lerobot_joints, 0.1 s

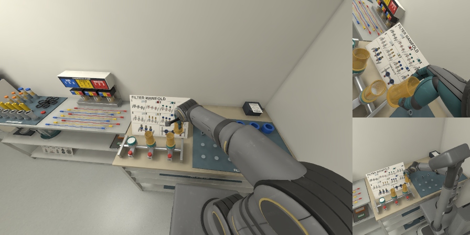R joints -23 -7 7 120 -13 32 22, 414 201 1085, 0 0 -100, 95 30 0, 40, tips 13 12 105, 18 65 105, 4 65 105. Torso joints 578. Base. Camera 19 168 1550, 68 8 -73, 11 -99 0
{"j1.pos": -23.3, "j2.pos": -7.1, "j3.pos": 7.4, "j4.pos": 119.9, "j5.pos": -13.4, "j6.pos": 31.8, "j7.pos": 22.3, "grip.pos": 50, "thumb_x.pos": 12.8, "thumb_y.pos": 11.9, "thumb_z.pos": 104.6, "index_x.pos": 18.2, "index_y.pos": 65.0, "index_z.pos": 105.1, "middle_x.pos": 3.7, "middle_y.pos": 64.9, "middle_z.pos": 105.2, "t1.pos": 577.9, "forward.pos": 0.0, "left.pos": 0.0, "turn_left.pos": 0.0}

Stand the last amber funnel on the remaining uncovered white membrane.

{"j1.pos": -26.9, "j2.pos": 0.5, "j3.pos": 13.8, "j4.pos": 110.9, "j5.pos": -19.4, "j6.pos": 34.7, "j7.pos": 31.1, "grip.pos": 32, "thumb_x.pos": 12.8, "thumb_y.pos": 20.8, "thumb_z.pos": 103.6, "index_x.pos": 17.5, "index_y.pos": 59.6, "index_z.pos": 104.3, "middle_x.pos": 3.7, "middle_y.pos": 61.7, "middle_z.pos": 104.5, "t1.pos": 577.9, "forward.pos": -0.1, "left.pos": 0.0, "turn_left.pos": 0.0}
